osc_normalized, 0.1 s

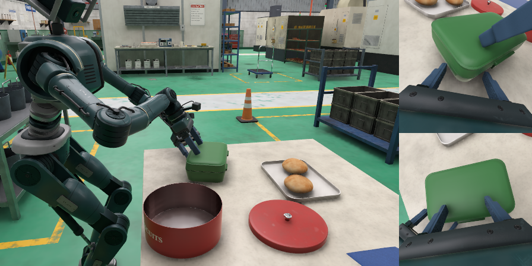R 503 -212 90, 52 -15 -84, -27 -96 0, 82. L 515 -132 22, 42 -73 -54, -87 -49 0, 80. Camera 345 -1151 488, 16 93 -34, 99 -17 0

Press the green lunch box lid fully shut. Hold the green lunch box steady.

[-0.001, -0.006, 0.050, -0.002, -0.008, -0.001, -0.49, -0.016, 0.030, 0.006, 0.002, 0.005, -0.003, -0.60]
